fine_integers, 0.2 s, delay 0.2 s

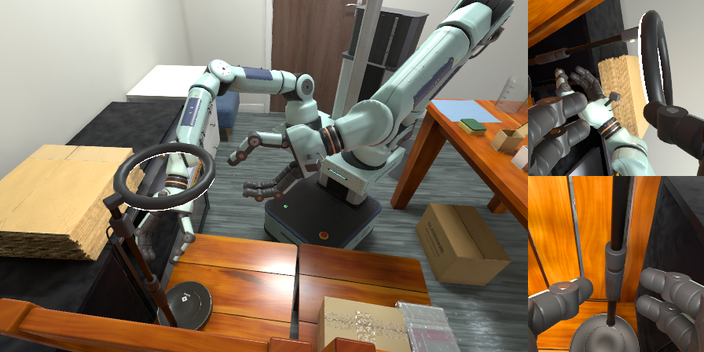R 895 69 761, 64 52 -57, 64 -77 0, 45, tips 0 -35 176, 15 33 178, -15 33 178. L 700 185 1000, 75 -54 -38, 21 -36 91, 55, tips 0 39 176, 15 -38 178, -15 -39 178. Camera 970 534 1372, -52 -55 -65, -74 68 1
89476,6932,76067,-23837,-8573,-12543,4522,0,-3478,17612,1517,3321,17762,-1517,3266,17773,69986,18481,99970,18829,7748,7228,5526,0,3936,17608,1517,-3829,17772,-1517,-3850,17769

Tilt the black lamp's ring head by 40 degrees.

89902,7295,78788,-23962,-8627,-12341,4557,0,-3477,17584,1517,3331,17756,-1517,3276,17766,70094,16582,103134,18995,9590,5960,5538,0,3962,17613,1517,-3857,17773,-1517,-3829,17769
